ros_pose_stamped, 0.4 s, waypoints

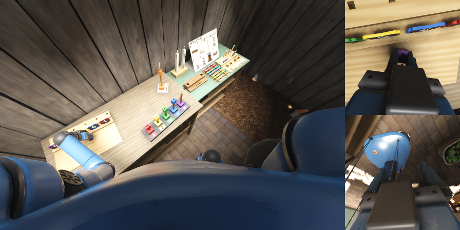R 150 -204 856, 1 0 -100, 0 -100 0, 94. L 434 555 839, 34 4 -94, 10 -100 0, 25. Base. Camera 94 -9 1648, 47 -7 -88, -14 -99 0
right_pose: {position: {x: 0.1497, y: -0.2044, z: 0.8557}, orientation: {x: -1.000, y: 0.001, z: -0.003, w: 0.000}}
right_gripper: {position: 0.0940}
left_pose: {position: {x: 0.4339, y: 0.5546, z: 0.8389}, orientation: {x: -0.983, y: -0.048, z: -0.174, w: 0.010}}
left_gripper: {position: 0.0255}
base: {forward: 0.0000, left: 0.0000, turn_left: 0.000}

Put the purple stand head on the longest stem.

right_pose: {position: {x: 0.1498, y: -0.2045, z: 0.8557}, orientation: {x: -1.000, y: 0.000, z: -0.003, w: 0.000}}
left_pose: {position: {x: 0.4352, y: 0.5495, z: 0.8536}, orientation: {x: -0.984, y: -0.044, z: -0.174, w: 0.009}}
left_gripper: {position: 0.0146}
base: {forward: 0.0001, left: 0.0000, turn_left: 0.000}
